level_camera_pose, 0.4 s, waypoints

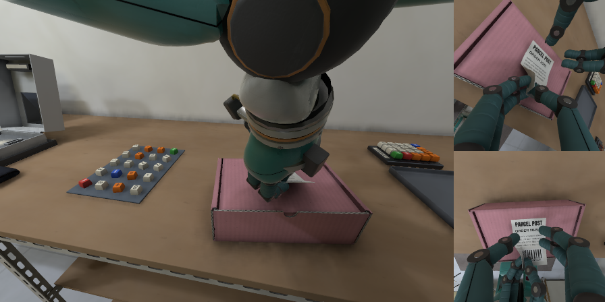R 95 142 300, 6 99 -10, 100 -6 -1, 30, tips 0 -24 146, 12 23 147, -12 23 147. L 83 164 217, 24 81 53, 76 -50 42, 0, tips 0 5 144, 12 -5 146, -12 -4 145. Base. Head 0 28. Camera 275, 0 47 88, 100 0 0
R524536325506599490600494499030t500500500i500500500m500500500 L521541304524581553576450542000t500500500i500500500m500500500 B500500500 E500500

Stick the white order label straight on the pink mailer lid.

R524543324506599490600494499030m500499500 Lt500495498i500506497m500507496 E503499
